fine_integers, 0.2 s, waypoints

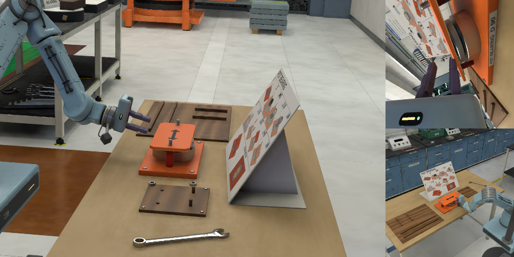R 478 268 83, 97 -3 -24, -23 15 -96, 26. Base. Camera 771 -1450 641, -8 95 -30, 99 10 4
47775,26766,8277,-12490,14832,-10095,2593,0,0,0

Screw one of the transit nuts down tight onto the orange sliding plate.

47474,26273,9191,-12023,16161,-8665,2593,-1,1,0
